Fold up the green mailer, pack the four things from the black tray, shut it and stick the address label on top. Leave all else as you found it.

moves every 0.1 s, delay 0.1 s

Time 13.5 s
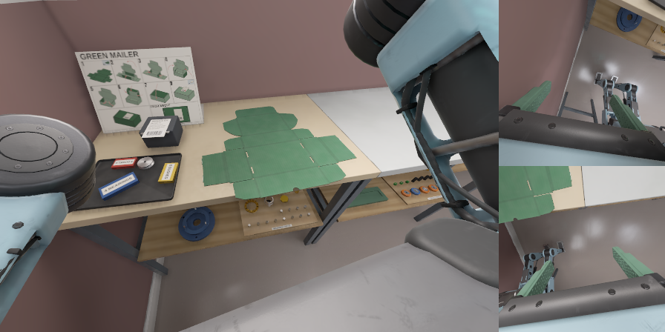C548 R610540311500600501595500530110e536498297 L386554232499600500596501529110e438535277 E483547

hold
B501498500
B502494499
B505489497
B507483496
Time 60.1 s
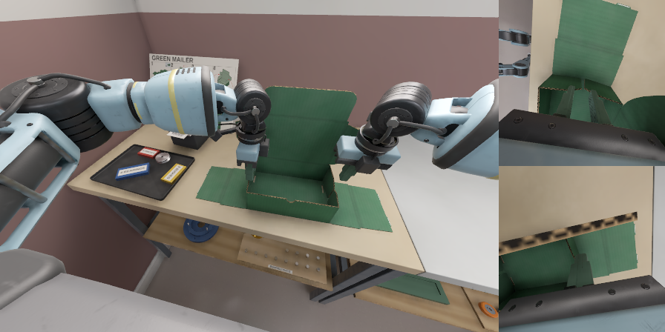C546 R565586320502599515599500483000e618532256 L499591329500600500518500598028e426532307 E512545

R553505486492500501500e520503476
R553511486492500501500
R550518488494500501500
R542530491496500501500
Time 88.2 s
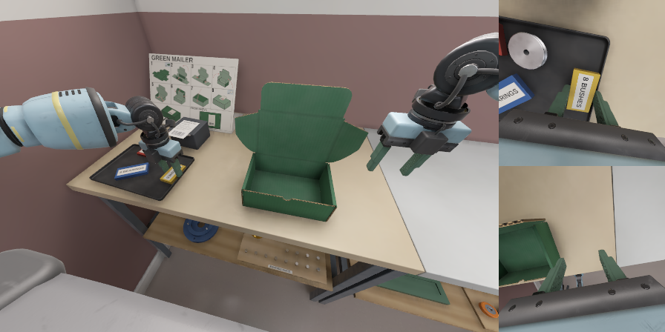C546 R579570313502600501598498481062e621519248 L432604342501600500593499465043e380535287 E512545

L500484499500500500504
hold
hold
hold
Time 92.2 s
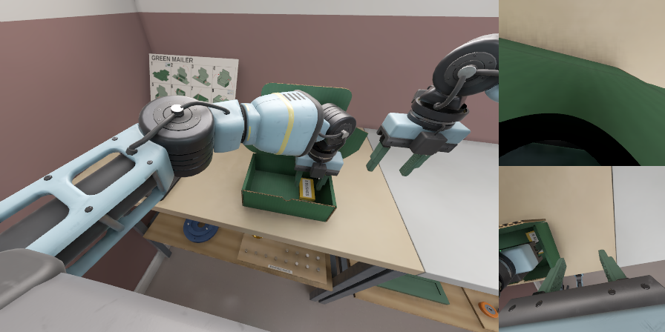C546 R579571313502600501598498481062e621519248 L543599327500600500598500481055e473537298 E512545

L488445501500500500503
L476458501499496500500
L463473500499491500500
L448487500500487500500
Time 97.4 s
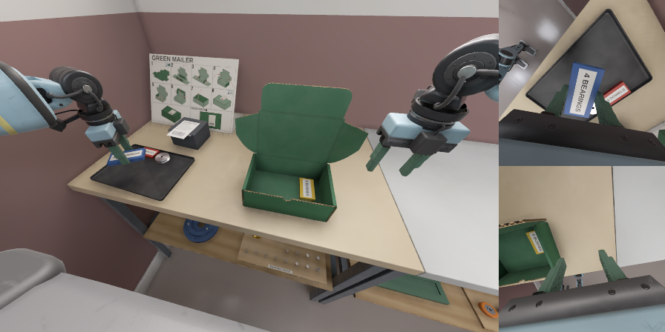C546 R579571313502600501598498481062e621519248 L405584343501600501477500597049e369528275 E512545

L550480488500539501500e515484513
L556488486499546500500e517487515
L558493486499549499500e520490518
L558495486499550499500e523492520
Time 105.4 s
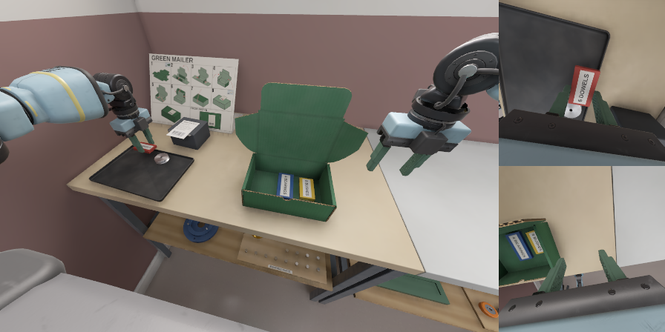C546 R579570313502600501598498481062e621518248 L401598369500600500530500595041e389533293 E512545

hold
L510476496
L521455491501502500500
L532454483501510501500
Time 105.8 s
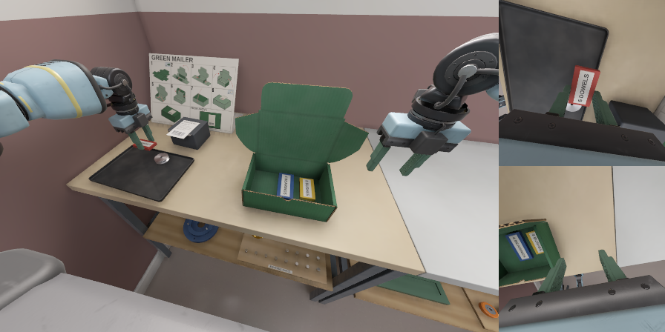C546 R579570313502600501598498481062e621518247 L404591368501600500530500595041e388531293 E512545

L541466476500520501500e496479492
L548479470499528500500
L553488466499533499500
L555493464499536500500
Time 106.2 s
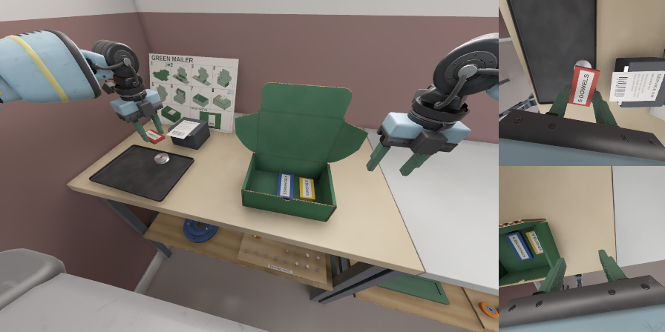C546 R579571313502600501598498481062e621518248 L423578357500600501560500580041e386523289 E512545

L556495463499536500500e508491503
L557497462499536500500
L556499463499535500500
L557502465499535499500
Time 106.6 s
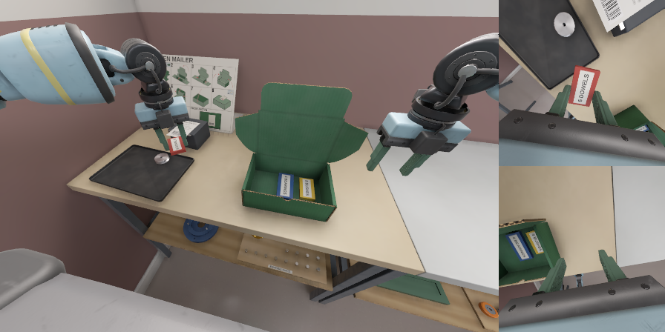C546 R579571313502600501598498481062e621518248 L447576341499600500593501538041e388519290 E512545

L559502469499534499500e529494515
L561501482500525499500e541491518
L565500494500515500500
L567501503500509500500
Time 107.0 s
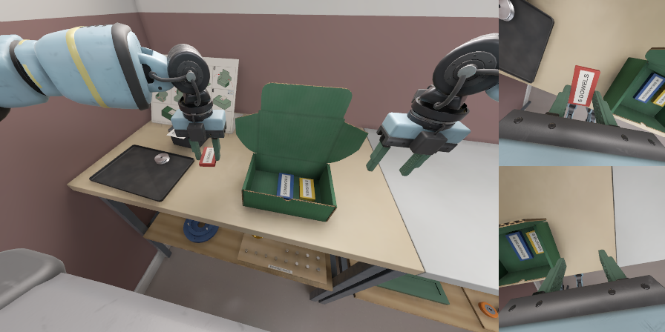C546 R579571313502600501598498481062e621518248 L473577331500600500600500496041e401517297 E512545

L566501508500508499500
L563502509500507499500
L558506508500506499500e557506506
L543520506501504499500e543511504
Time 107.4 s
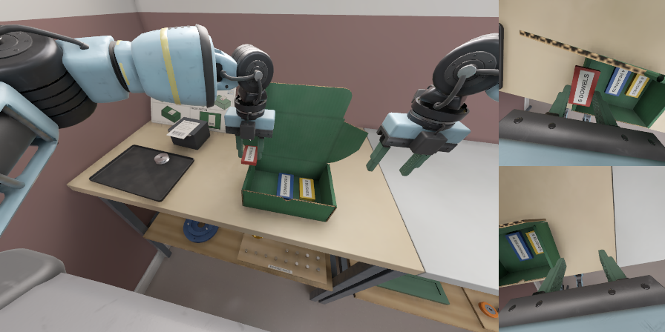C546 R579571313502600501598498481062e621518248 L502577334500600499599500484041e428518304 E512545

L526535505501502500500e525518503
L511548504e513526505
L503554502500500499500e505527505
L499545500500500499500
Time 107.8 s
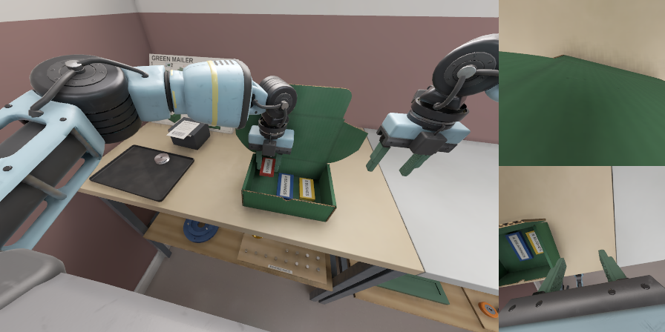C546 R579571313502600501598498481062e621518248 L512594335500600500598500481041e442526306 E512545

L499530500500500500511
L499516500
hold
hold
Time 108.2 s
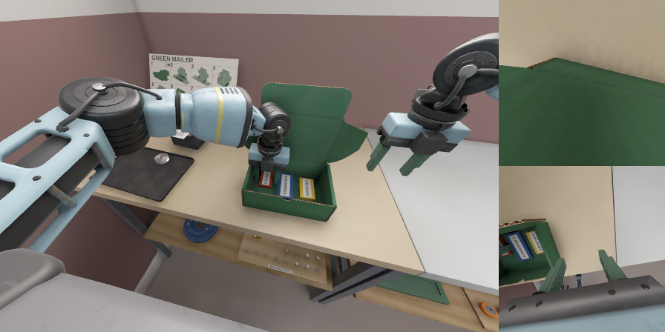C546 R579571313502600501598498481062e621518248 L512606335500600499598500480052e443533307 E512545

hold
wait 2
L500480500
L500458501
L499445501
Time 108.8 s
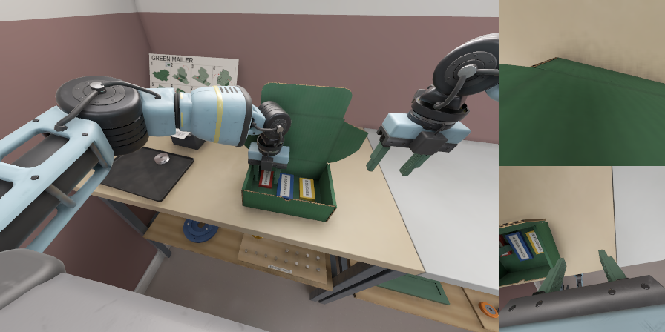C546 R579571313502600501598498481062e621518248 L512603335500600499598500481052e442532306 E512545

L495445499
L484456498e484475495
L470472496500500500505e470479495
L454486493
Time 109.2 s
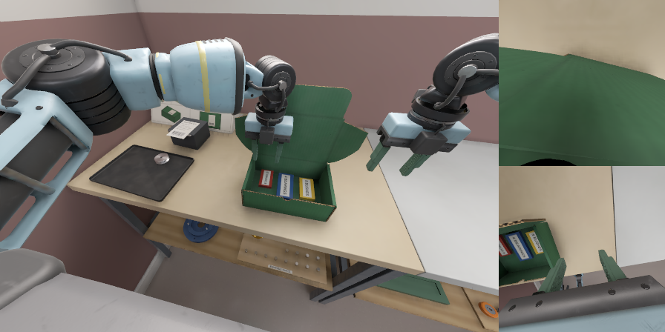C546 R579571313502600501598498481062e621518248 L509580335500600500598500481052e438520305 E512545

L442495491500500500507
L437499491
L436500491500500501510
L437500490e444500480
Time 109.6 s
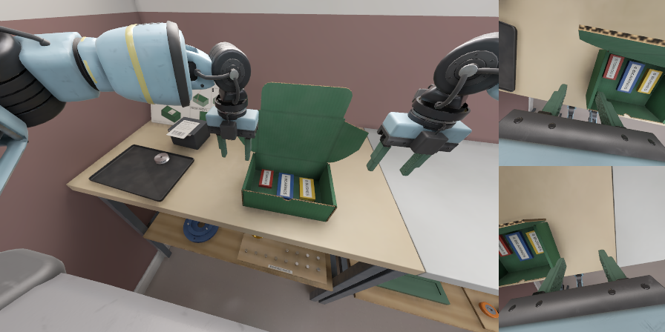C546 R579570313502600501598498481062e621518248 L485576331501600500598499481059e414517301 E512545

L437500492
L438500500
L439503511
L445505526e473511484
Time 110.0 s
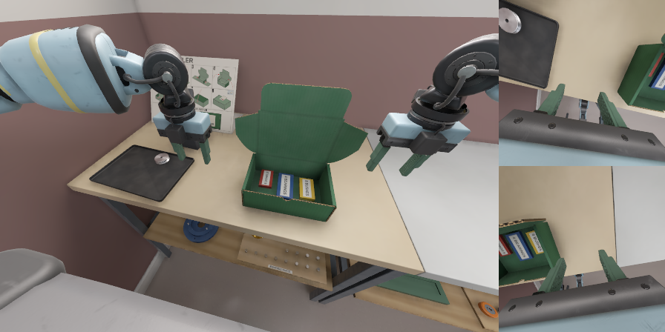C546 R579571313502600501598498481062e621518248 L458576329500600500598500480062e390520291 E512545

L451508538500500500503e487507492
L455512543500500500500
L457516543
L458521541
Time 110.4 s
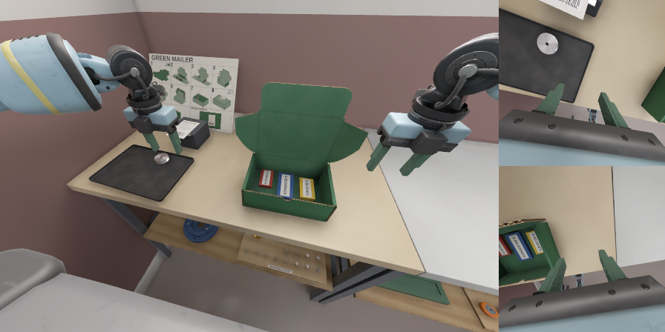C546 R579570313502600501598498481062e621518248 L433580345501600500598499480065e382525287 E512545

L461523538
L468520532
L477515524
L488508513
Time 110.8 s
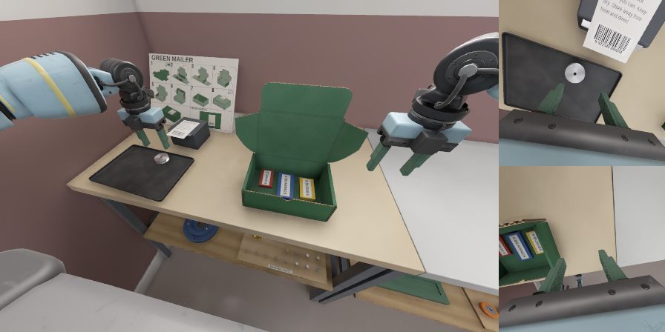C546 R579570313502600501598498481062e621518248 L418588359501600499598499480065e384530290 E512545

L497503505
L501500501
hold
hold
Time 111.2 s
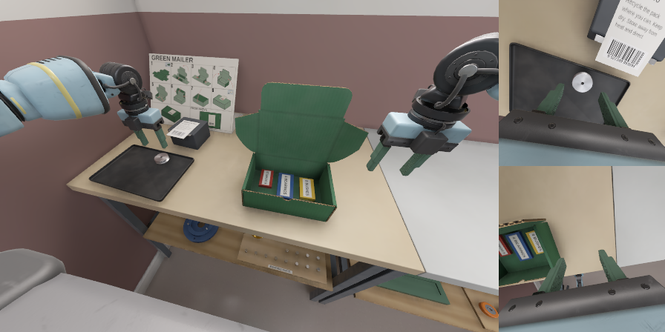C546 R579570313502600501598498481062e621518248 L415590362500600500598500480065e386531291 E512545

hold
L501519499
L502537498e500511502
L502538498
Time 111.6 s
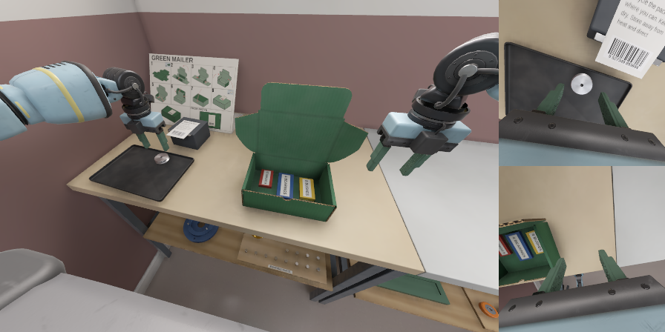C546 R579570313502600501598498481062e621518248 L415596362500600500598500480065e385532291 E512545

L501528500
L500516500
hold
L500500500
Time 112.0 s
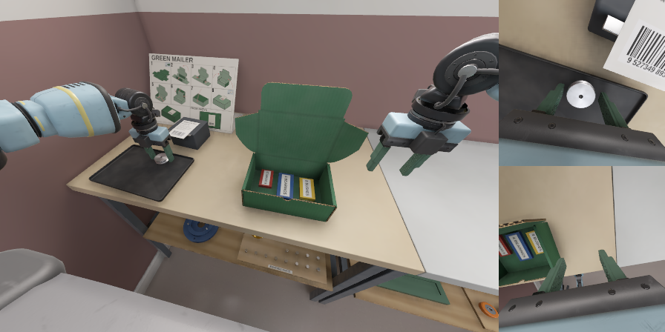C546 R579570313502600501598498481062e621518248 L415606361500600500598500480065e386536292 E512545

L500500500500499500474
hold
hold
hold
L500497500
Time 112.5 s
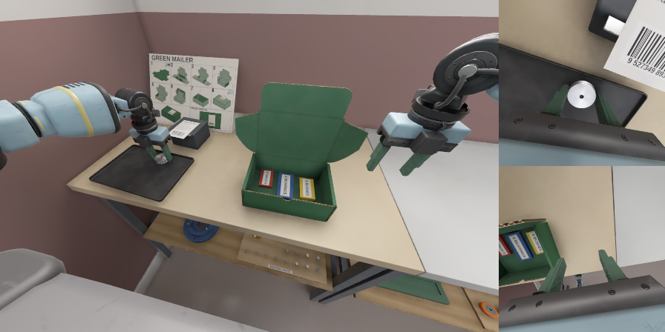C546 R579570313502600501598498481062e621518248 L415606362500600500598500481049e386536292 E512545

L500484500
L500472500
L500479499
L500493499
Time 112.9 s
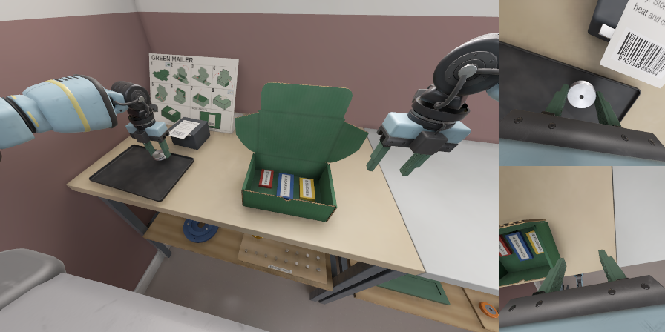C546 R579570313502600501598498481062e621518248 L415598362500600500598500481049e385534291 E512545

hold
hold
hold
L510476497
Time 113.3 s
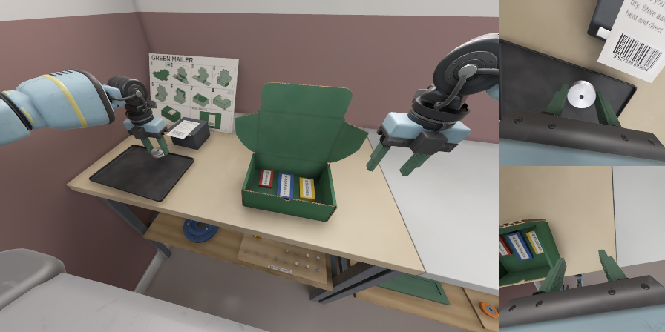C546 R579570313502600501598498481062e621518248 L415598361500600500598500481049e385534291 E512545

L521455491
L532454481e501477496
L538465471e500479495
L543477462
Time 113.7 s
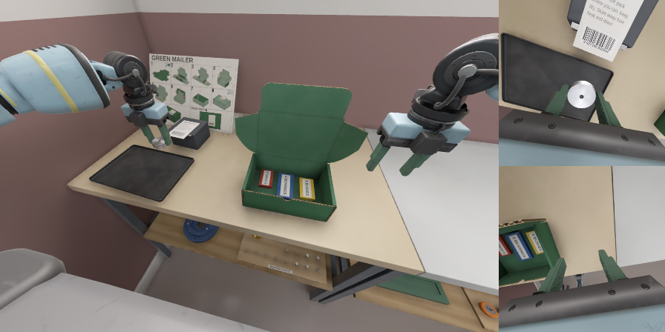C546 R579571313502600501598498481062e621518248 L426582356500600501598500481049e385527290 E512545

L546488456
L548493454
L549496453e508491503
L550499455e515489507
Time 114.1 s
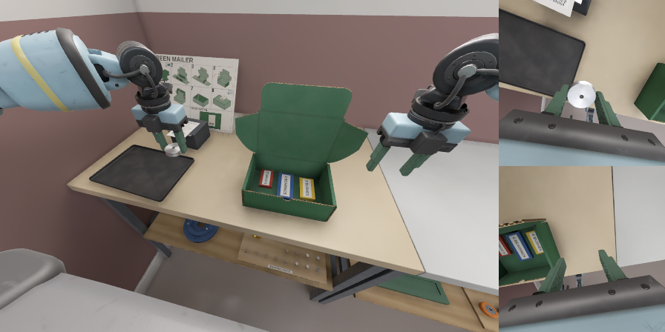C546 R579571313502600501598498481062e621518248 L447576337500600501598500481049e386522289 E512545

L551502458499500500500e524489512
L557502470e534489517
L563501482e548491522
L567500493e557493522
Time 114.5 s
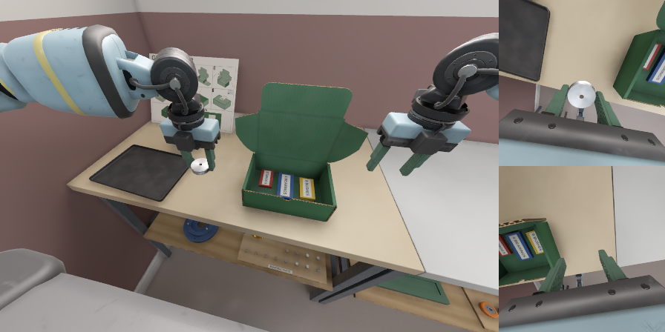C546 R579570313502600501598498481062e621518248 L471577322500600500598500481049e396517294 E512545

L567501499e559495518
L564503501e560499514
L559507502e557503510
L543521501
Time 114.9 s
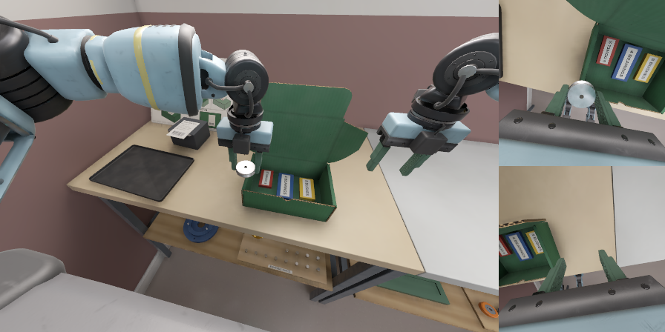C546 R579571313502600501598498481062e621518248 L499578321499600500598501481049e422515302 E512545

L526536501
L511550501
L502555501
L499546501e503521505
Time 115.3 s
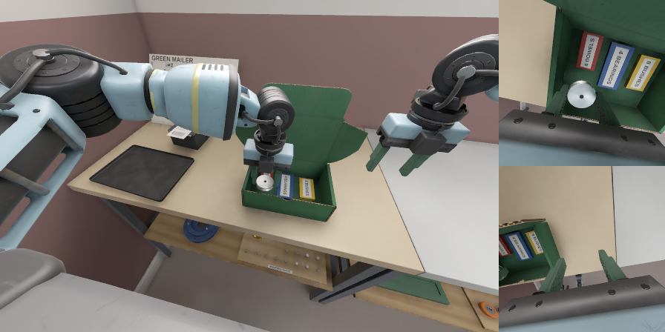C546 R579571313502600501598498481062e621518248 L509595321499600500598501481049e436523305 E512545

L500531500500500499511
L500515500
hold
hold
